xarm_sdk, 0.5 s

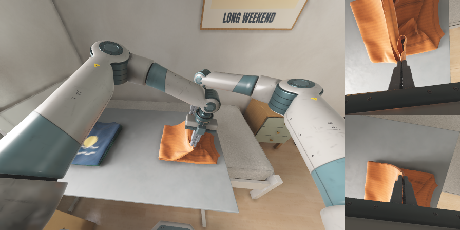R 741 -65 177, 11 10 -99, 5 -99 -10, 4. L 501 -66 177, 0 10 -100, -5 -99 -10, 3. Base. Camera 141 7 666, 76 7 -65, 9 -100 0
right.set_servo_cartesian([740.7, -64.6, 177.4, -174.4, -6.4, 2.5])
right.set_gripper_position(25)
left.set_servo_cartesian([500.9, -65.9, 176.9, -174.3, 0.1, -2.9])
left.set_gripper_position(19)
base.move(0.0, 0.0, 0.0)

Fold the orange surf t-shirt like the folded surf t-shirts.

right.set_servo_cartesian([751.1, -24.8, 177.0, -174.3, -6.5, 2.5])
right.set_gripper_position(3)
left.set_servo_cartesian([511.0, -25.6, 177.0, -174.2, 0.3, -2.9])
left.set_gripper_position(0)
base.move(-8.2, -33.3, 0.0)
